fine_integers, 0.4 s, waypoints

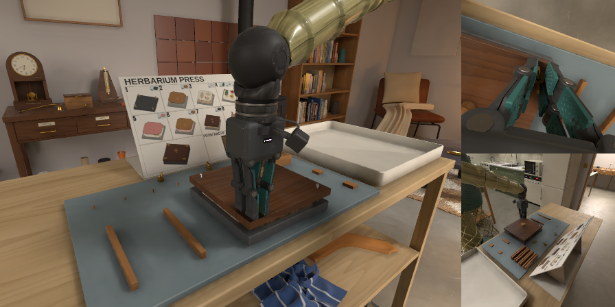R 669 -143 908, 0 0 -100, 48 88 0, 13. Base. Camera 539 235 1140, 39 -86 -34, -91 -42 1
66884,-14289,90772,-7721,-30421,-47,1288,0,0,0

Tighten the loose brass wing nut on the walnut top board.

66903,-14336,90843,-19370,-24724,38,1231,0,0,3
